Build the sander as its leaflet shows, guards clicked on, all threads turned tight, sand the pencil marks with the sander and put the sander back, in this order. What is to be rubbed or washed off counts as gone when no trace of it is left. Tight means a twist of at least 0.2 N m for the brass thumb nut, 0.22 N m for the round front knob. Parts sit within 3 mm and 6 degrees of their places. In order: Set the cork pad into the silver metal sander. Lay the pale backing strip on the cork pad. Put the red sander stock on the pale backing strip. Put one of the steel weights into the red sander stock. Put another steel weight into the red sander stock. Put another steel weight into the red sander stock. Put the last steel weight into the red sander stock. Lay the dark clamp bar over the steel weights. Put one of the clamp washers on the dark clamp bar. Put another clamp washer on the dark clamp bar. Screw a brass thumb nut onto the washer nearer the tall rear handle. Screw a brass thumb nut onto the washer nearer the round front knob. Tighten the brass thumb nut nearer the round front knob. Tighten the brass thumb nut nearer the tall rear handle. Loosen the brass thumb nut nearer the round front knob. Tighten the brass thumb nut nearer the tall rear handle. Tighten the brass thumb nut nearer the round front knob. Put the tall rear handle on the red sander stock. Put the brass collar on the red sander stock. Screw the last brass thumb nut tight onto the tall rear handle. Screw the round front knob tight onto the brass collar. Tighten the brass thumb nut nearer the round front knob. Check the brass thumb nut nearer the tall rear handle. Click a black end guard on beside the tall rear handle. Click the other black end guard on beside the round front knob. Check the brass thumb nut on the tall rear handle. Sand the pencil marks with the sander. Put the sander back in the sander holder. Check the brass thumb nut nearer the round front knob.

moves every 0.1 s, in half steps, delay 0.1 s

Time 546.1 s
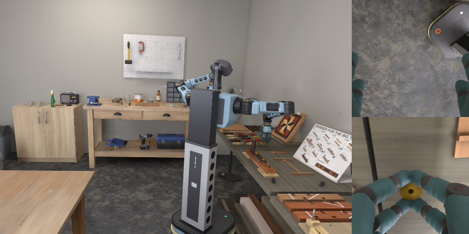C512 R692648729500600500508500400000t519495630i519506631m481507630r481495630e695566653 L585576795500600500516500401111t518566631i519434631m481434631r481566631e514549792

B449452500
B451453499
B453454499
B456458500
B461463500
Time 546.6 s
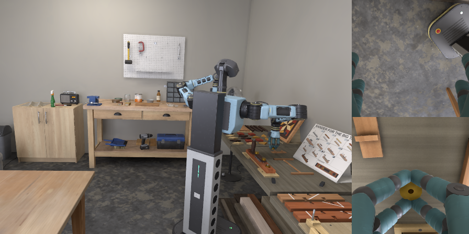C512 R694648693500600500507500400000t519495630i519506631m481507630r481495630e697566619 L587576760500600500516500401111t518566631i519434631m481434631r481566631e516549757

B467468500
B474474500
B481482500
B489490500
hold
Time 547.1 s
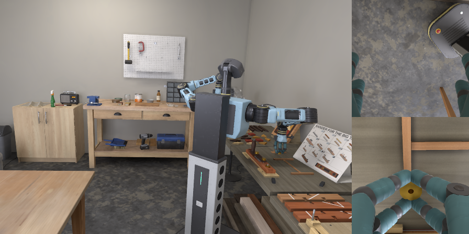C512 R696648673500600500507500400000t519495630i519506631m481507630r481495630e698566601 L589576739500600501516501401111t518566631i519434631m481434631r481566631e518549740

hold
hold
hold
hold
hold
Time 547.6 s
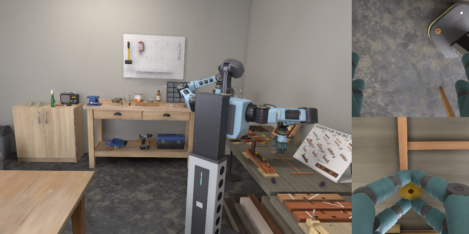C512 R696648673500600500508500400000t519495630i519506631m481507630r481495630e698566601 L589576740500600500516500401111t518566631i519434631m481434631r481566631e517549740

hold
hold
R494496499500480500500
R487490497500458500500
R479484497500428500500
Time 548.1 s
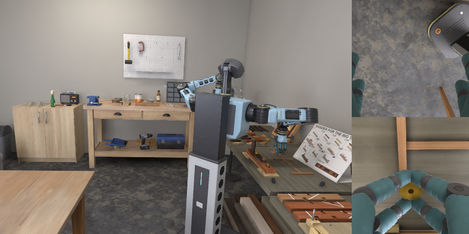C512 R695648673500600500512500401000t519495630i519506631m481507630r481495630e698566601 L589576740500600500516500401111t518566631i519434631m481434631r481566631e517549740

R472480497500406500500
R468478497500390500500
R466476496500384500500
R466476496500380500500e500484498
R466476496500378500500
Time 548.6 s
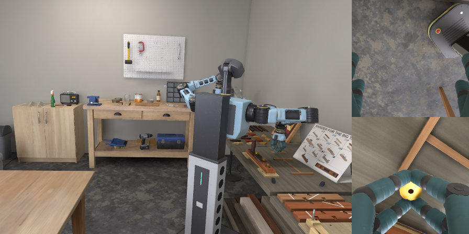C512 R690644673501600500571500429000t519495630i519506631m481507630r481495630e698565600 L589576740500600500516500401111t518566631i519434631m481434631r481566631e517549740

R466476496500378502500
R466476496499378502500
R466476496498378500500
R466476496500376500500
R464476497500376500500e499488506
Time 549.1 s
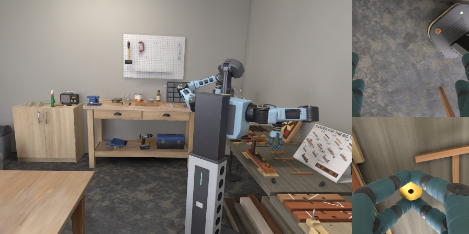C512 R683639672500600500600500505000t519495630i519506631m481507630r481495630e698563600 L589576740500600500516500401111t518566631i519434631m481434631r481566631e517549740

R463474499500376500500e499484506
R456468505500378500500
R449462511498378500500
R434450525498378500500
R423438538498380500500
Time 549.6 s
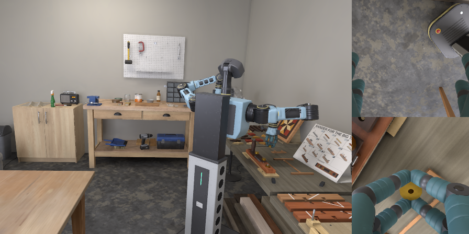C512 R675633673501600500562500578000t519495630i519506631m481507630r481495630e698560603 L589576740500600500516500401111t518566631i519434631m481434631r481566631e517549740

R408426554500390502500
R404422561500406502500e479458590
R415432556500432502500e477466584
R434448543500456500500e479470565
R461468526500476500500
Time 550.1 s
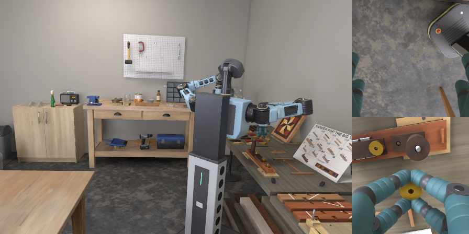C512 R658620684500600500500500600000t519495630i519506631m481507630r481495630e695553619 L588576740500600500516500401111t518566631i519434631m481434631r481566631e517549740

Rt500506497i500490495m500492496r500508496
R494494501500496502500
R500498498
hold
hold
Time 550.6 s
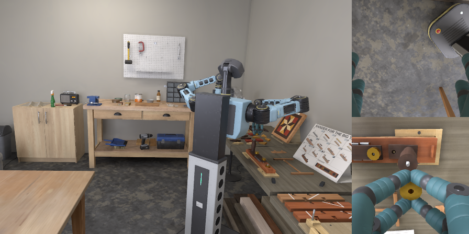C512 R655617686500600500493500600000t519495630i519506630m481507630r481495630e694552621 L589576740500600500516500401111t518566631i519434631m481434631r481566631e517549740

R488510495
R477520491
R475528490
R479528491
R486526493
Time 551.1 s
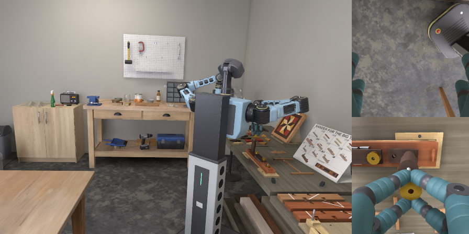C512 R652620685500600500493500600000t519495630i519506630m481507630r481495630e693553622 L588576740500600500516500401111t518566631i519434631m481434631r481566631e517549740

R493524496
hold
R499510496
hold
hold
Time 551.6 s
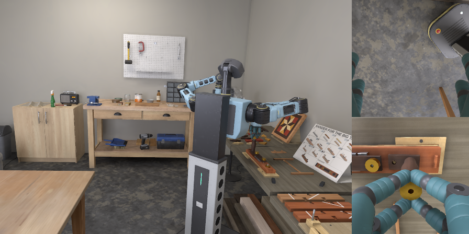C512 R651624685500600500493500600000t519495630i519506630m481507630r481495630e693555623 L588576740500600500516500401111t518566631i519434631m481434631r481566631e517549740

hold
R500498498
hold
hold
R501498498
hold
R501500498
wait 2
R500502498
R497504497502502500500
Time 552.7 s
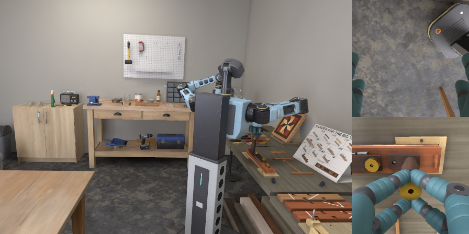C512 R651624685500600500493500600000t519495630i519506630m481507630r481495630e694555623 L588576740500600500516500401111t518566631i519434631m481434631r481566631e517549740

R497508497
R497512497
R500512498
R500512498
R500510498
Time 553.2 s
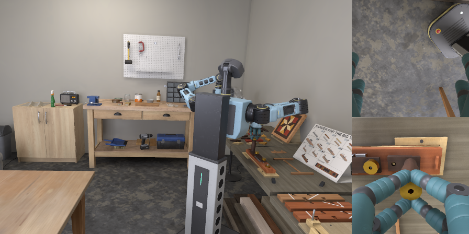C512 R651627685500600500494500600000t519495630i519506630m481507630r481495630e694556623 L588576740500600500516500401111t518566631i519434631m481434631r481566631e517549740

R500506498t500505498i500492496m500494497r500506497
Rt500506498i500491496m500493497r500507497
Rt500507497i500490495m500491496r500508496
Rt500508497i500488495m500490496r500510496
R500498498
hold
Ri500488494
Rr500510495
Rt500508496
hold
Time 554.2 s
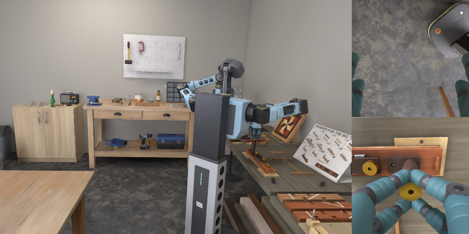C512 R651627685500600501494499600000t519495631i519506631m481507630r481495630e694556623 L588576740500600500516500401111t518566631i519434631m481434631r481566631e517549740

R500500498t500506497i500492496m500493497r500506497
R500502498t500506498
R500502498498498500500
hold
Rt500507497i500490495m500492496r500508496
Ri500488495m500490496r500509496
Rt500508496i500487494m500489495r500510495
hold
R500502498502504500500
R500500498502536500500
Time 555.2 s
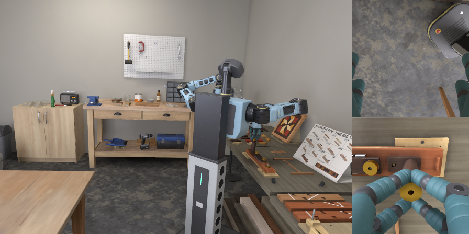C512 R651627685500600500493500600000t519495631i519506631m481507630r481495630e694556623 L588576740500600500516500401111t518566631i519434631m481434631r481566631e517549740

R500500498500576500500
R500500498500612500500
R500500498500630500500i500489495m500491496r500509496
R500500498500638498500i500487494m500489495r500510495
R501500498500640500500
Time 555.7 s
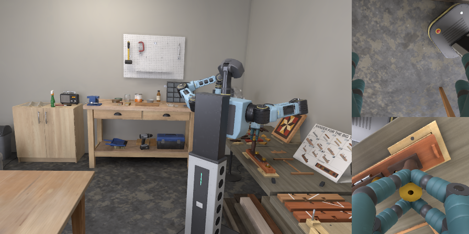C512 R651627685500600500558500582000t519495631i519506631m481507630r481496630e694556623 L588576740500600500516500401111t518566631i519434631m481434631r481566631e517549740

R501500498500642500500
R501500498502642500500
R501500498500642500500
R500500498500640500500
R500502498500640500500
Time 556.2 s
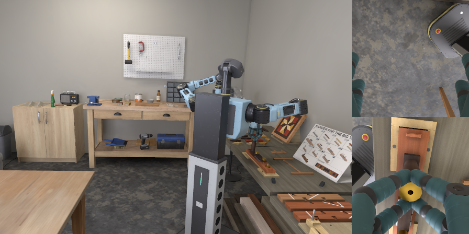C512 R651627685500600500600500499000t519495631i519506631m481507630r481496630e694557623 L588576740500600500516500401111t518566631i519434631m481434631r481566631e517549740

R501500498500640498500
R501500498500642498500
R501500498500642498500
R500500498500642500500
R500500498502642500500
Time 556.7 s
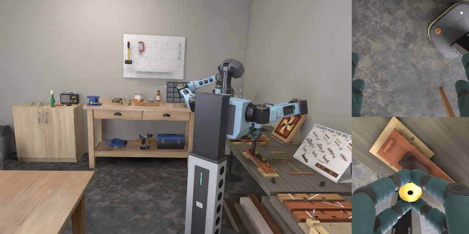C512 R651627685500600500556500417000t519495631i519506631m481507630r481496630e694557623 L588576740500600500516500401111t518566631i519434631m481434631r481566631e517549740

R501502498502640500500
R501500498500640500500
R500500498500640500500
R500500498500642500500
R500500498500642500500
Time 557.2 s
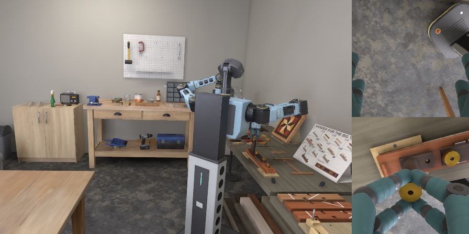C512 R651627685500600500464500407000t519495631i519506631m481507630r481496630e694557623 L588576740500600500516500401111t518566631i519434631m481434631r481566631e517549740

R500500498500642500500
R500500498500640500500
R500500498500640500500
R500500498500640500500
R500500498500642500500
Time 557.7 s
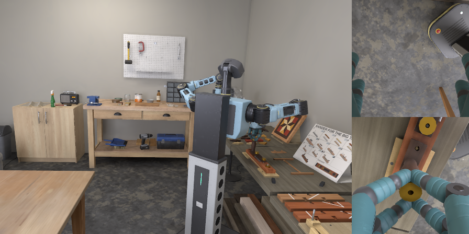C512 R651628685500600500403500476000t519495631i519506631m481507630r481496630e694558623 L588576740500600500516500401111t518566631i519434631m481434631r481566631e517549740

R500502498500642500500
R500500498500638500500
R500500498500606500500
R500500498500564500500
hold
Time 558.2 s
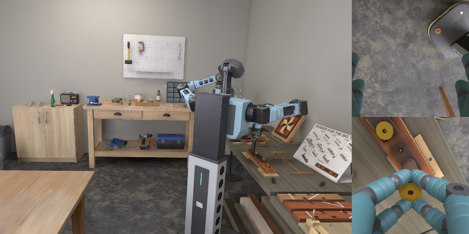C512 R651628685500600500416500555000t519495631i519506631m481507630r481496630e694558623 L588576740500600500516500401111t518566631i519434631m481434631r481566631e517549740

R500500498500510500500t499506497i500492496m500493497r500506497
hold
hold
hold
R500500498500486500500t500502499i500495498m500497499r500503499
R500500498500468500500t500499500i500499500m500501500r500499501
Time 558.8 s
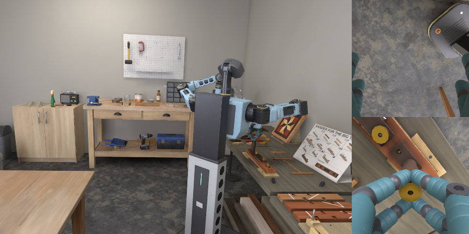C512 R651628685500600500419500558000t519495631i519506631m481507630r481495630e694558623 L588576740500600500516500401111t518566631i519434631m481434631r481566631e517549740

R500498498500426500500t500491500i500508500m500508501r500491501e500498500
R500498498500388500500t500492500i500508500m500506501r500491501
R500498498500360500500r500491500
R500498498500348500500m500502500r500495500
R500498498500342500500r500498500e500500500
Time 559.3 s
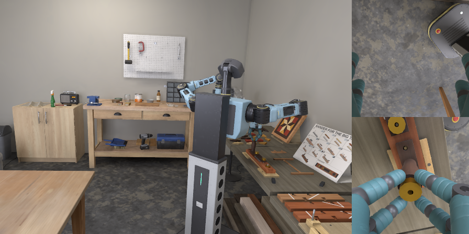C512 R651627685500600500400500501011t519486631i519514631m481513631r481486631e694558623 L588576740500600500516500401111t518566631i519434631m481434631r481566631e517549740

R500498498500340500500m500501500
R500498498500340500500
R499498496500340500500
R499498496500340500500
R499498496500340500500e500500500
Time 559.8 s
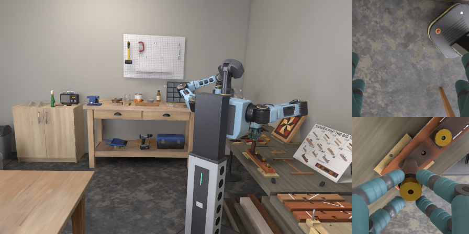C512 R651627685500600500453500412012t519486631i519514631m481514631r481485631e694559623 L588576740500600500516500401111t518566631i519434631m481434631r481566631e518549740

R500498498500340500500
R500498498500340500500
R500498498500340500500
R501498498500340500500
R501498498500340500500e500500500
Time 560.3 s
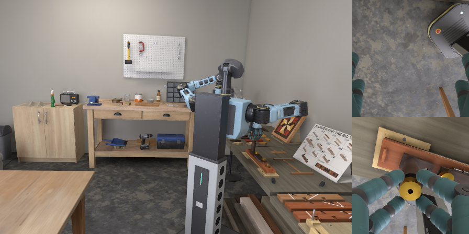C512 R651627685500600500557500418012t519486631i519514631m481514631r481485631e694560623 L588576740500600500516500401111t518566631i519434631m481434631r481566631e517549740

R501498498500340500500
R500498498500342502500
R500498498500342502500
R500498498500340500500
R499500496500340500500e500498500
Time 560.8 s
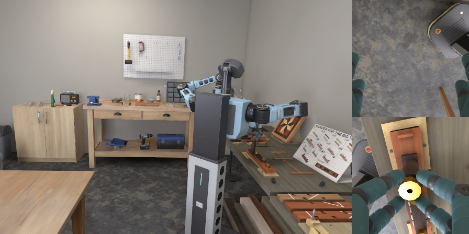C512 R651627685500600500599500513012t519486631i519514631m481514631r481485631e694560623 L588576740500600500516500401111t518566631i519434631m481434631r481566631e517549740

R499500496500340500500
R500500498498340500500
R500498498500340500500
R500498498500340500500
R500500498500340500500
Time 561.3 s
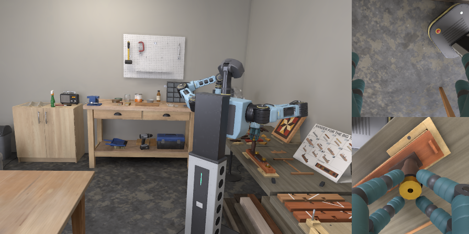C512 R651627685500600500534500594012t519486631i519514631m481514631r481485631e694560623 L588576740500600500516500401111t518566631i519434631m481434631r481566631e517549740

R500500498500348500500
R500500498500388500500e499498502
hold
hold
hold
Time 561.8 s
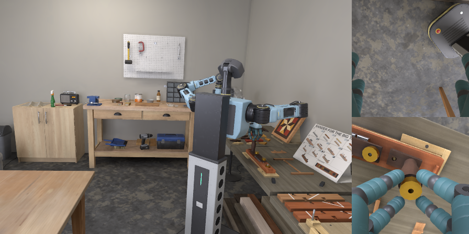C512 R651627685500600500456500590012t519486631i519514631m481514631r481485631e694560623 L588576740500600500516500401111t518566631i519434631m481434631r481566631e517549740

hold
hold
R500498498500514500500t500504500i500496500m500495500r500505500
R500498498500532500500
R500498498500572500500t500505500i500496500m500495500
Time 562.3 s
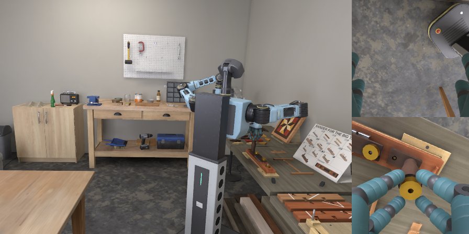C512 R651627685500600500460500592008t519488631i519512631m481512631r481488631e694560623 L588576740500600500516500401111t518566631i519434631m481434631r481566631e517549740

R500500498500610500500t500505500i500495500m500495500r500505500
R500500498500640500500t500505500m500495500r500505500
R500500498500652500500t500505500i500496500m500495500r500505500e500494500
R500500498500658500500t500499500i500496500m500499500r500504500
R500500498500660500500t500503498i500496498m500495497r500504498
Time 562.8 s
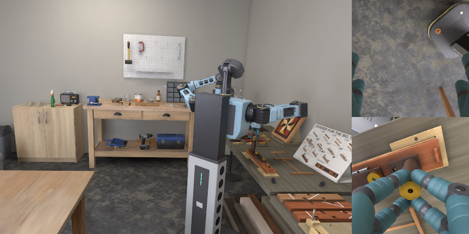C512 R651627685500600500545500590000t519493632i519508631m481508632r481493632e694560623 L588576740500600500516500401111t518566631i519434631m481434631r481566631e517549740

R499500496500660500500t500508497i500490496m500488495r500510496
R501500496502660500500t500511495i500487493m500484492r500514493
R499498496501660498500i500488494m500485493
R500498498500660498500e499492502
R500498498500660500500
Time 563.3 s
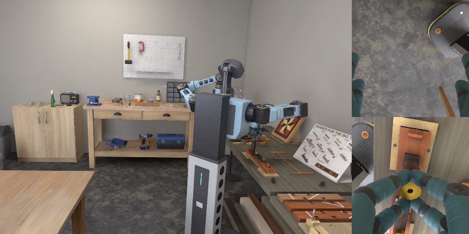C512 R651627685500600500600500501000t519495630i519506630m481506631r481494631e694560623 L588576740500600500516500401111t518566631i519434631m481434631r481566631e517549740

R500498498500660500500
R499498496502660500500
R499498496500660498500
R500498498500660498500
R500498498500660498500e500496502
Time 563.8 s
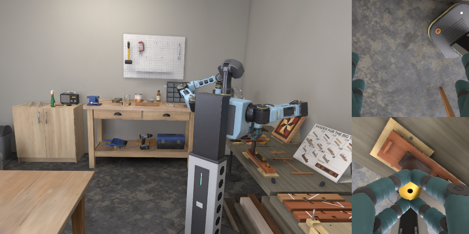C512 R651627685500600500547500412000t519495630i519506630m481506631r481494631e694559623 L589576740500600500516500401111t518566631i519434631m481434631r481566631e518550740

R500498498500660500500r500512494
R500498498500660500500
R500500498500658500500t499506498e500494500
R500498498500658498500
R500498498500660498500
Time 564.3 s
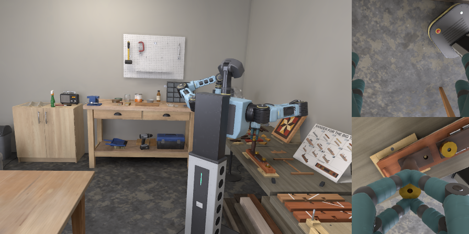C512 R651627685500600500444500417000t519497630i519503629m481503630r481497630e694559623 L588576740500600500516500401111t518566631i519434631m481434631r481566631e517549740

R501498498500660500500
R501500498502660500500e498492500
R501498496502660500500r500510495
R499498496500660500500
R499498496500652500500
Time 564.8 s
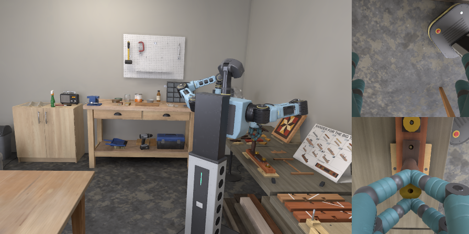C512 R651627685500600500401500512000t519497630i519504629m481503630r481497630e694557623 L588576740500600500516500401111t518566631i519434631m481434631r481566631e517549740

R499498496500612500500
hold
hold
hold
hold
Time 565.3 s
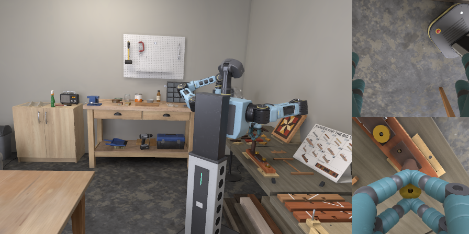C512 R651627685500600500418500557000t519497630i519504629m481503630r481497630e694557623 L588576740500600500516500401111t518566631i519434631m481434631r481566631e517549740

hold
R499498496500486500500t500505497i500492496m500490495r500508496
R499498496500468500500t500498499i500499499m500498498r500500498
R499498496500428500500t500491501i500508502m500508501r500492501
R499498496500388500500t499488502i500511502m500512502r500489502e500500500
R499498496500360500500t499488502i500511502m500513502r500489502
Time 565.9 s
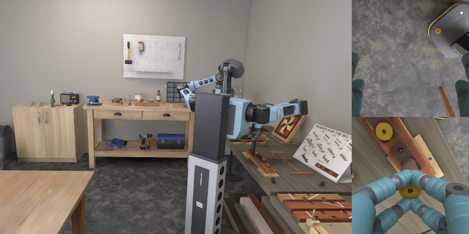C512 R651627685500600500408500538000t519492630i519507630m481505630r481493630e694558623 L588576740500600500516500401111t518566631i519434631m481434631r481566631e517549740

R500500498500346500500t500495501i500508501m500511501r500490501
R500500498500342500500t500499500i500503500m500506500r500496500
R502500500500340500500m500501500r500500499e500500500
R501500498500340500500i500499500m500498500r500502500
R500498498500340500500i500499500
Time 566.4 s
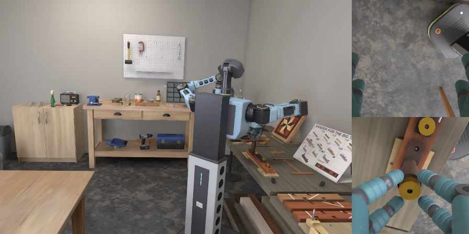C512 R651627685500600500421500439014t519485631i519515631m481517631r481484631e694558623 L589576740500600500516500401111t518566631i519434631m481434631r481566631e518549740

R500498498500342500500
R500498498500342500500
R500500498500340500500
R499500496500340500500e500500500
R499500496500340500500
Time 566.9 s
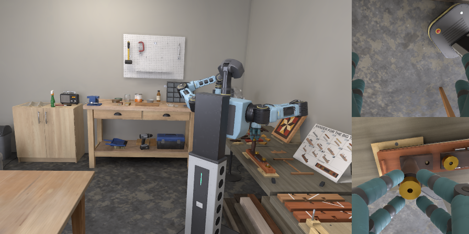C512 R651627685500600500517500402013t518485631i519515631m481515631r481486631e694559623 L588576740500600500516500401111t518566631i519434631m481434631r481566631e518549740

R500498498500340500500
R500498498500340500500
R500498498500340502500
R501500498500342502500
R501500498500342500500e500500500
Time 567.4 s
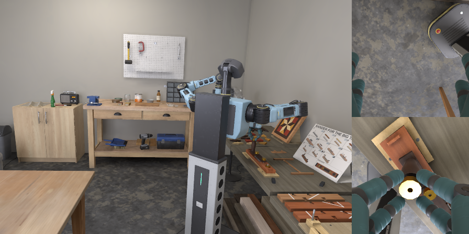C512 R651627685500600500596500470013t518485631i519515631m481515631r481486631e694560623 L588576740500600500516500401111t518566631i519434631m481434631r481566631e517549740

R500500498500342500500
R500500498500340500500
R500500498500340500500
R500500498500340500500
R499498496498340500500e500498500
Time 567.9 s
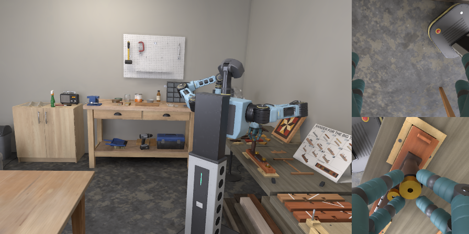C512 R651627685500600500571500571013t518485631i519515631m481515631r481486631e694561623 L588576740500600500516500401111t518566631i519434631m481434631r481566631e517549740

R499498496498340500500
R500498498500340500500
R500500498500348500500
R500500498500390500500
R500500498500436500500
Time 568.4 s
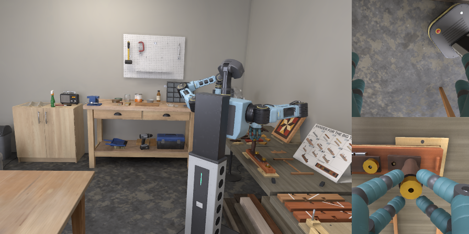C512 R651627685500600500471500596013t518485631i519515631m481515631r481486631e694561623 L588576740500600500516500401111t518566631i519434631m481434631r481566631e518550740

hold
hold
hold
hold
hold
R500498498500514500500t500505500i500495500m500494500r500506500
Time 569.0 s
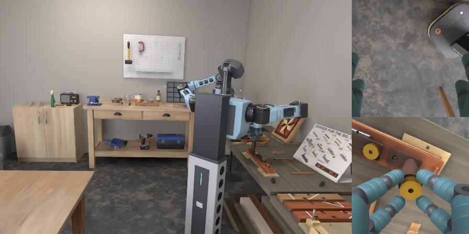C512 R651627685500600500454500589013t518485631i519515631m481515631r481486631e694561623 L588576740500600500516500401111t518566631i519434631m481434631r481566631e518550740

R500498498500534500500
R500500498500574500500t500505500i500494500m500494500r500506500e499492502
R500500498500612500500t500505500i500494500m500494500r500506500
R500500498500640500500t500505500i500494500m500494500r500505500
R499500496500652500500t500501499i500498499m500498499r500502499
